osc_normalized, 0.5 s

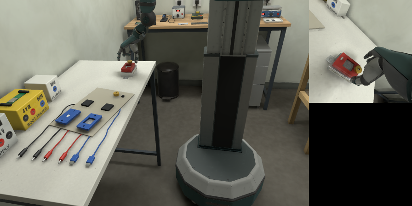R 59 -508 908, 1 0 -100, -3 -100 0, 48, tips 15 14 124, 10 112 119, 6 43 74. Base. Camera 1101 -104 1334, -82 -23 -53, -22 97 -7

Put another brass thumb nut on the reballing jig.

[0.107, 0.011, 0.133, -0.002, 0.001, 0.046, 0.32, 0.000, 0.000, 0.000, 0.093, -0.197, 0.055, 0.000, 0.000, 0.000, 0.003, 0.000, 0.005]
